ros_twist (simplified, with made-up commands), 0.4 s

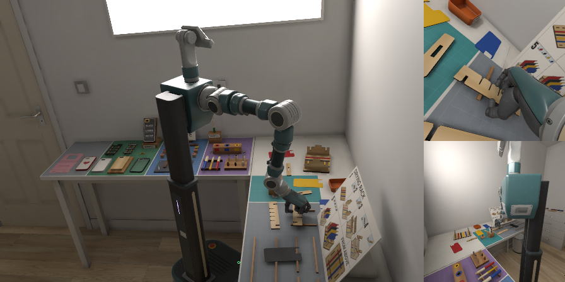R 120 -522 8, -2 0 -100, 58 -82 -1, 20, tips 17 22 107, 17 70 108, 7 45 63, -10 42 56, -22 42 51. Base. Camera -1025 -1275 1115, 60 66 -46, 70 -71 -11

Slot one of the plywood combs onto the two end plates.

twist: {linear: {x: 0.000, y: 0.000, z: 0.000}, angular: {x: 0.00, y: 0.00, z: 0.00}}
gripper: {position: 0.006}
thumb: {thumb_x: 0.000, thumb_y: 0.000, thumb_z: 0.000}
index: {index_x: 0.000, index_y: 0.000, index_z: 0.000}
middle: {middle_x: 0.000, middle_y: 0.000, middle_z: 0.000}
ring: {ring_x: 0.000, ring_y: 0.000, ring_z: 0.000}
little: {little_x: 0.000, little_y: 0.000, little_z: 0.000}
cmd_vel: {linear: {x: 0.000, y: 0.000}, angular: {z: 0.000}}
